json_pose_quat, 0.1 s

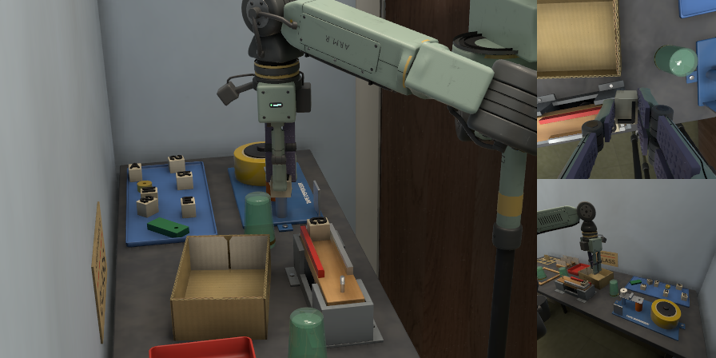R 586 45 154, 0 0 -100, -31 -95 0, 23. Base. Camera 881 1225 649, -21 -90 -38, -97 24 -4
{"arm": {"position": [0.586, 0.045, 0.154], "rotation": [0.001, 0.988, -0.155, 0.000], "gripper": 0.023}, "base": [0.000, 0.000, 0.000]}

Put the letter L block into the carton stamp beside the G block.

{"arm": {"position": [0.562, 0.097, 0.152], "rotation": [0.000, 0.996, -0.093, -0.004], "gripper": 0.013}}
